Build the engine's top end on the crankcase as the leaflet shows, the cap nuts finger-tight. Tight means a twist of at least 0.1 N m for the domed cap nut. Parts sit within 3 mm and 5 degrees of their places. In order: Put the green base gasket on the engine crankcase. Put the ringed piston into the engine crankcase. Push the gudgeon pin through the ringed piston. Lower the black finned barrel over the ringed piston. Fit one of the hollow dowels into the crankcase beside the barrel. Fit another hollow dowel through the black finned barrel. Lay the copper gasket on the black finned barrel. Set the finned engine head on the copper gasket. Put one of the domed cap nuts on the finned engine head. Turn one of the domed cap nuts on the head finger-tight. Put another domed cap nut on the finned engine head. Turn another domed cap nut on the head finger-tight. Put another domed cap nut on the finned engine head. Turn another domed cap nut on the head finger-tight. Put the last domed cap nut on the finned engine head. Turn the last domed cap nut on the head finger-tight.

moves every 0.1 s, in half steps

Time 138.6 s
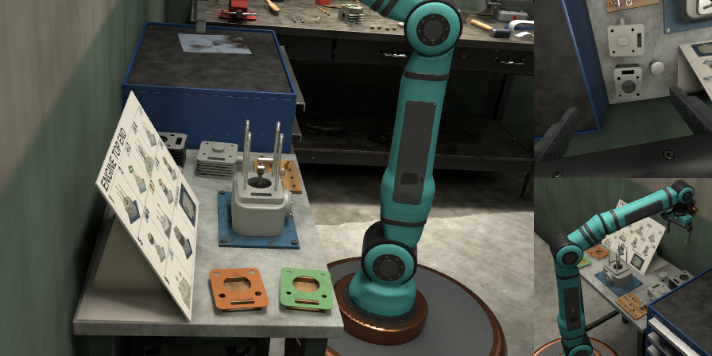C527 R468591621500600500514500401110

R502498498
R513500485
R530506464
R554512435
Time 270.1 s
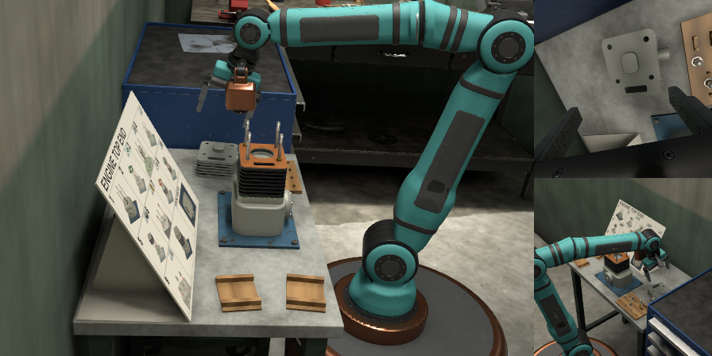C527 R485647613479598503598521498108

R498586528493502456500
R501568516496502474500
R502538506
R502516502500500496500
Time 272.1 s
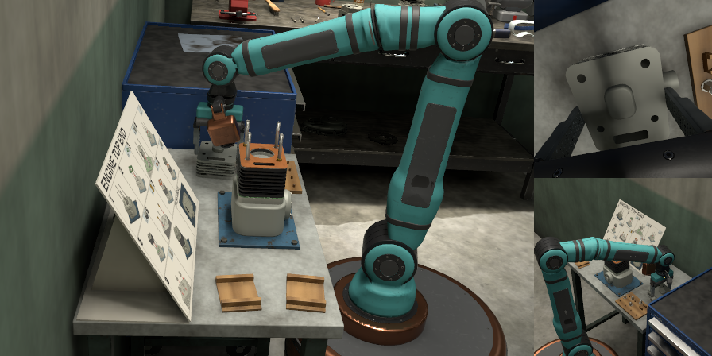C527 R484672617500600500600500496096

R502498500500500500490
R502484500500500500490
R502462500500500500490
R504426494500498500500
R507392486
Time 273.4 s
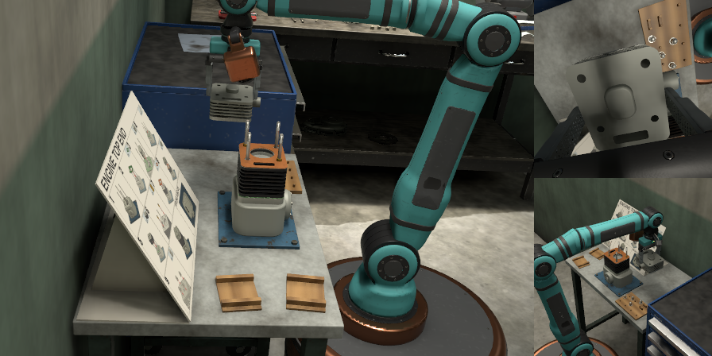C527 R491623598500600500600500501096

R542408397
R546420391500494500500
R547434383
R549450377498494500500
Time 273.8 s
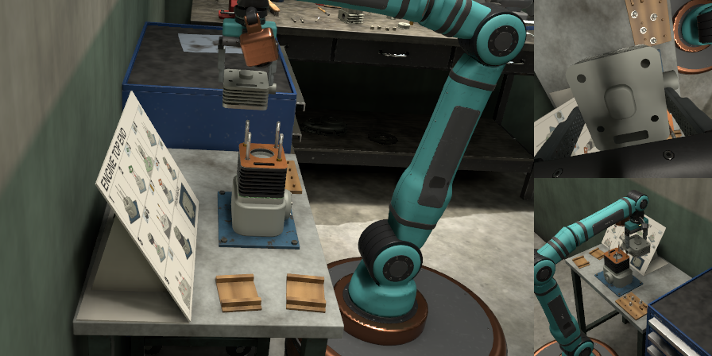C527 R499609578500600501600500504096

R551474377
R551500381498496500500
R544524401
R530538432
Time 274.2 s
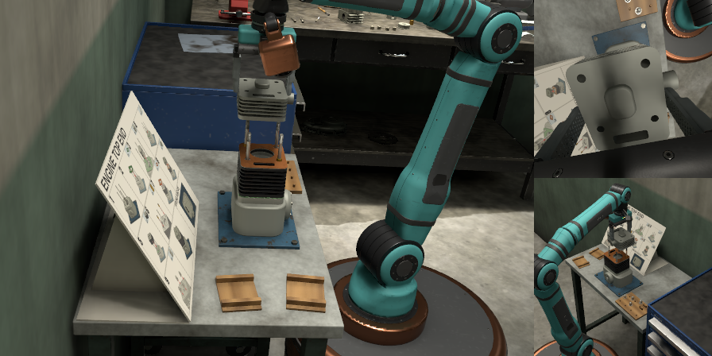C527 R508608557500600500600500506096

R518534465500498500500
hold
R504502498
hold
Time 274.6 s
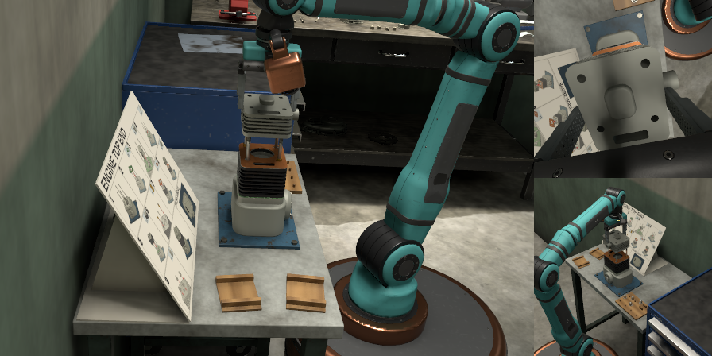C527 R510614553500600500600500507096

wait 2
R502494500
R502498500
R502502500
R502504502
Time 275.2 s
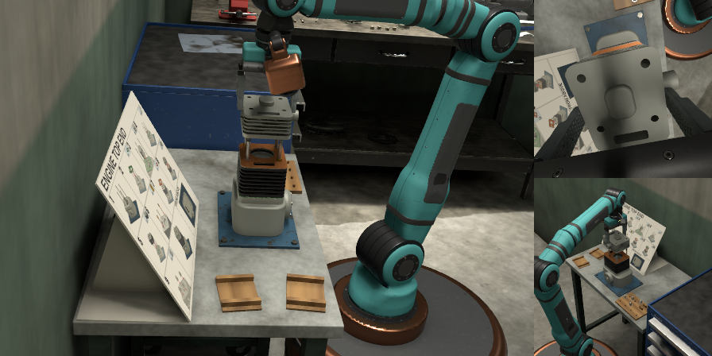C527 R509614553500600500600500507096

R502504502
R502504502
hold
R502498500
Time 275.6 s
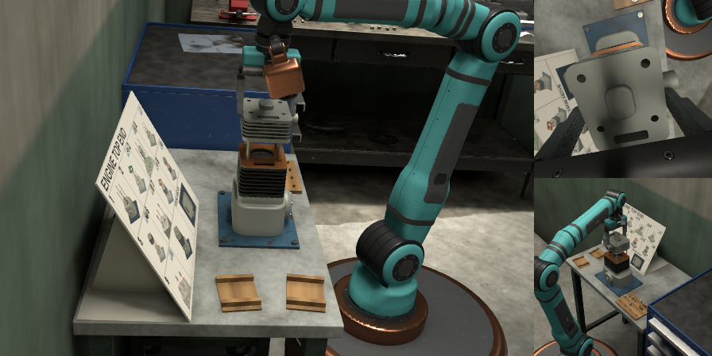C527 R509616553500600500600500507096

hold
hold
R502512500
R502532500
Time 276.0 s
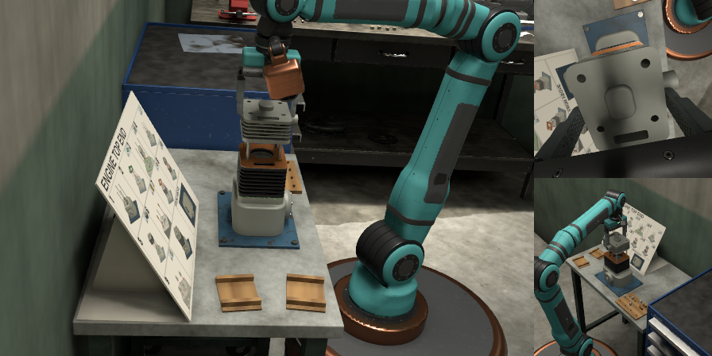C527 R509617553500600500600500507096

R502550502
R502550502
R502538502
R502524500
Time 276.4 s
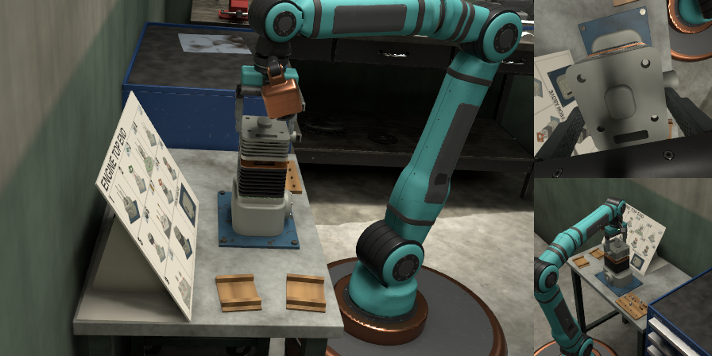C527 R509627553500600500600500507096

R502514500
R502508500
R502502500
hold
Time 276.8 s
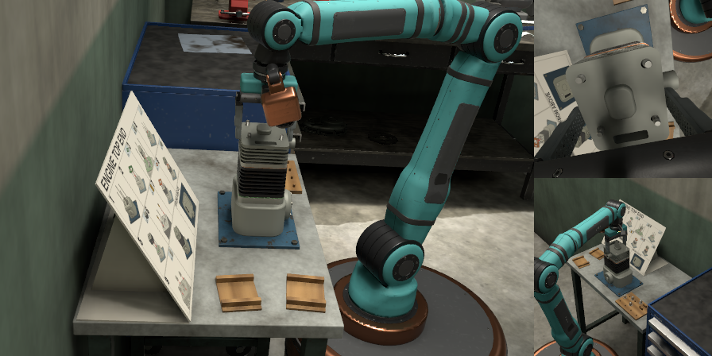C527 R509630553500600500600500507096

hold
R502500502500500500511
hold
hold
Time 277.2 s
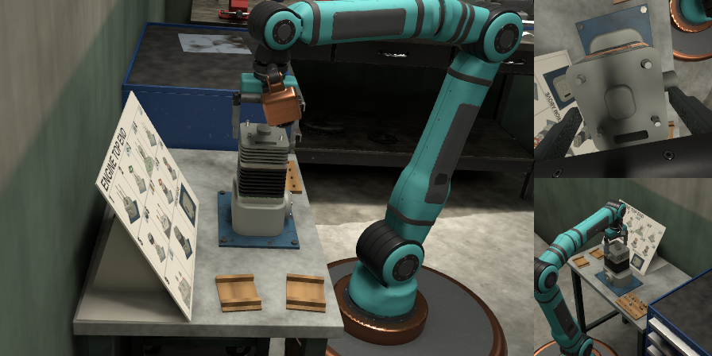C527 R509630553500600499600500507107

R502500500
hold
hold
hold
R504474502500500502500
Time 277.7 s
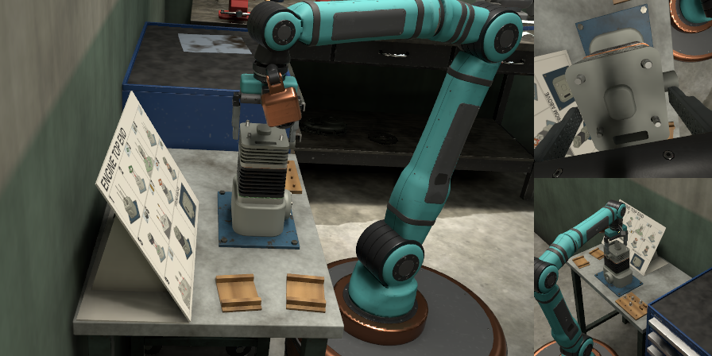C527 R509630553500600500600500507107

R506450508498498506500
R516430525491494523500
R523430545486490541471
R530448564483488557500
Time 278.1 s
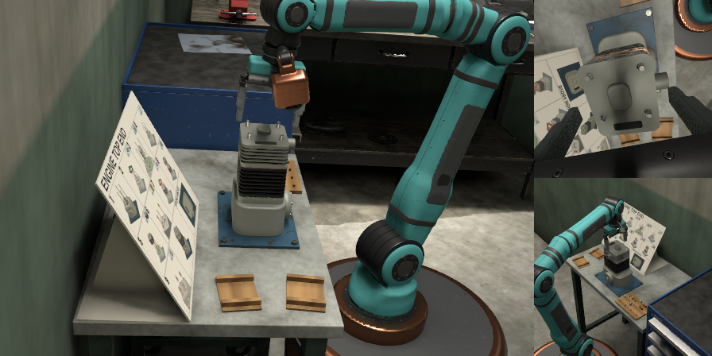C527 R511620556489599495599512510101

R528474574486486565460
R527512585496484560469
R526544593507480552460
R524576593518478533471
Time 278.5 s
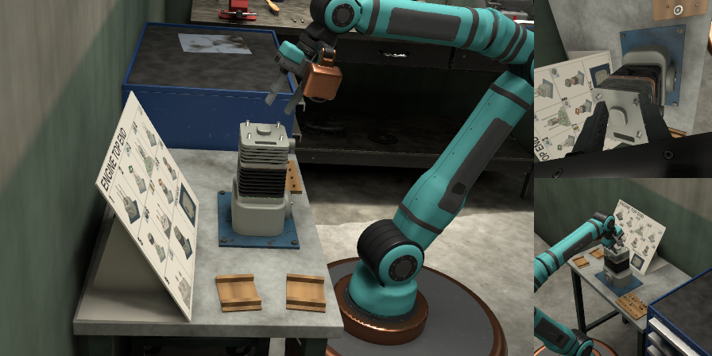C527 R516620571455588488587547518027

R521598587525476517500
R516614575530476498500
R516620567529474484500
R515616553526476462500
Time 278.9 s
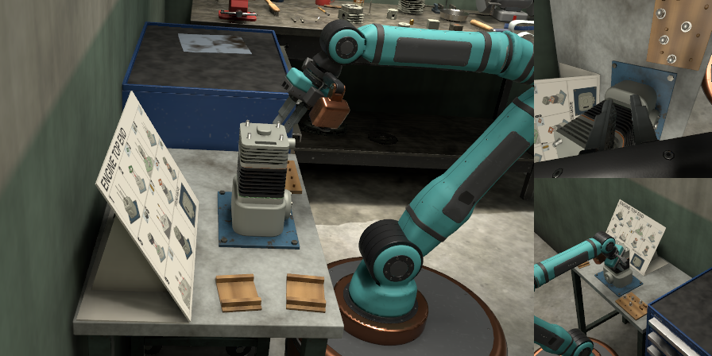C527 R520639585453588494580546539019

R517610543521478445500
R516604531514480435500
R516598525508482435500
R513584517505488452500
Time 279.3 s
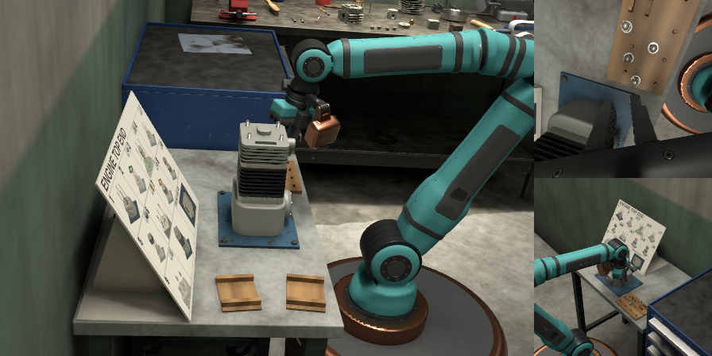C527 R523658592486599499584513553019

R509566512502492470500
R504540504501496486500
hold
hold
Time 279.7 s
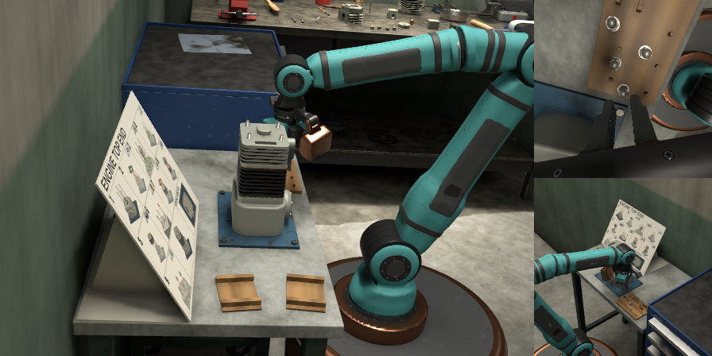C527 R524667593500600500583500556019

hold
R502518502
R502536502
R502544502
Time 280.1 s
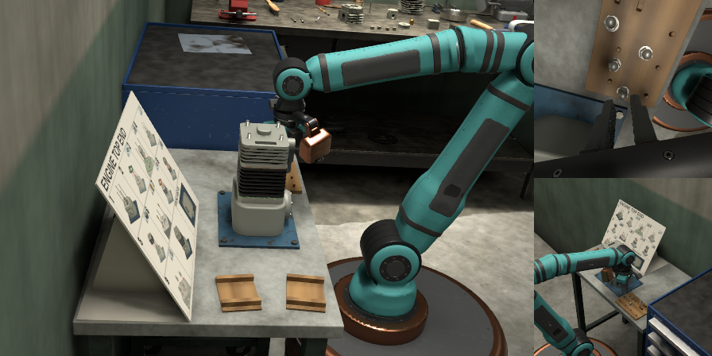C527 R524670593500600500583500556019

R502538500
R502532500
R502528500
R502518500
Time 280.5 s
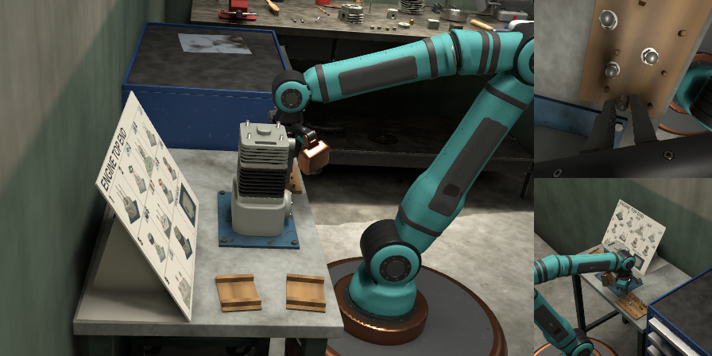C527 R524677593500600500583500556019

R500506500
hold
hold
hold
R502498500500502498481
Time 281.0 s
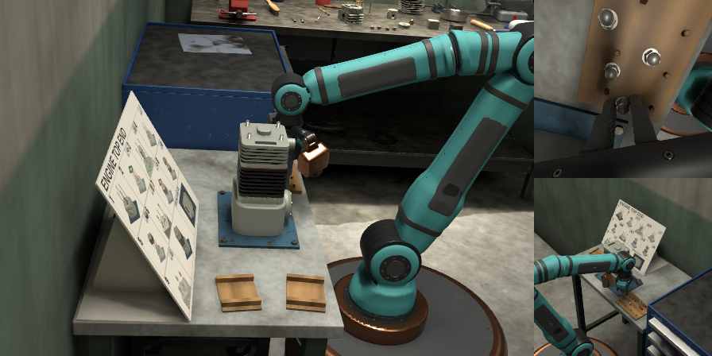C527 R524678593500600500583500556019

hold
hold
hold
R500494500
R500472500
